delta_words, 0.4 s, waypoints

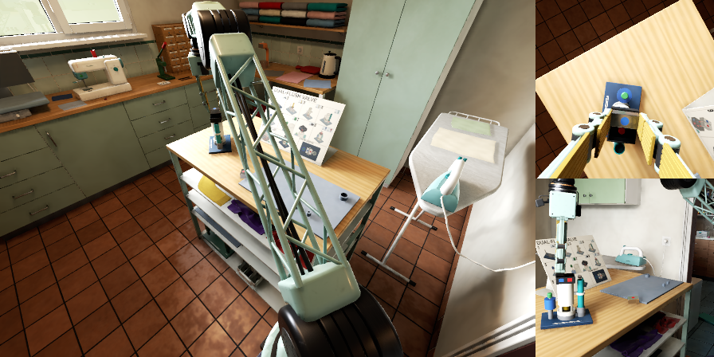R -271 423 1088, 4 100 8, 98 -5 17, 47. Camera 642, 0 64 77, 100 0 0

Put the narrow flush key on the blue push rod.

R down 6 near 4 tipaway 4 tipright 1 close 10
